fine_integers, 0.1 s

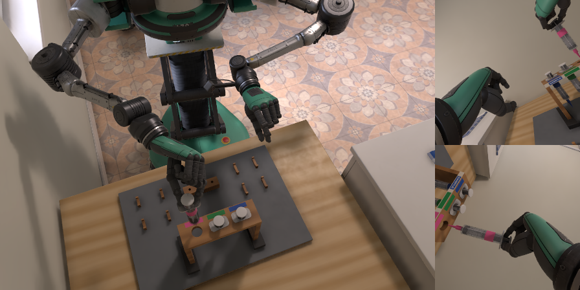R 747 -54 342, 92 -8 -39, 15 98 15, 5, tips 13 32 125, 17 58 124, 7 45 63, -10 43 56, -21 38 54. L 567 158 239, 80 13 -59, -58 -11 -81, 22, tips 15 -21 124, 15 -73 125, 7 -44 74, -10 -40 66, -22 -39 59. Base. Camera 1027 -22 1000, -52 6 -85, 17 98 -3
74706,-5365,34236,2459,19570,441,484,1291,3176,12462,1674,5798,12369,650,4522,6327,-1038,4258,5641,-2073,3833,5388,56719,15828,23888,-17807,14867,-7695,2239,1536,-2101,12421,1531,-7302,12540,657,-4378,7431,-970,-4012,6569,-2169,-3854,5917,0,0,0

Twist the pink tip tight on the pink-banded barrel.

75360,-5273,33993,2415,19549,193,0,2022,6882,10696,2283,2670,10659,645,4478,6371,-1019,4244,5617,-1987,3835,5432,56761,15844,23867,-17669,14763,-7722,2236,1550,-2090,12420,1541,-7220,12559,656,-4384,7432,-972,-3998,6536,-2138,-3911,5888,2,-3,1
